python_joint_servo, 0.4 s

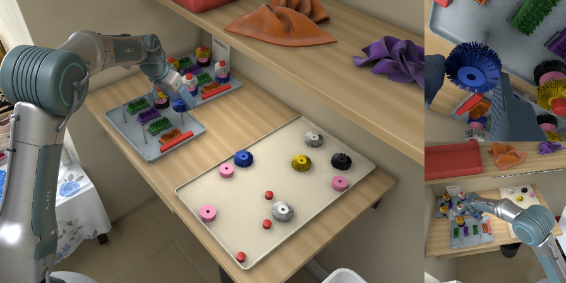R joints -36 33 85 -13 39 28, 621 390 101, 40 12 -91, -29 96 0, 53. Torso joints 25. Base. Camera 155 -412 816, 43 57 -70, 79 -61 -1
arm.servo_j([-0.632, 0.583, 1.475, -0.225, 0.682, 0.485])
arm.gripper.move(0.053)
torso.move(0.025)
base.move(0.000, 0.000, 0.000)

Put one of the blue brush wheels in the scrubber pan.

arm.servo_j([-0.633, 0.634, 1.524, -0.258, 0.585, 0.526])
arm.gripper.move(0.044)
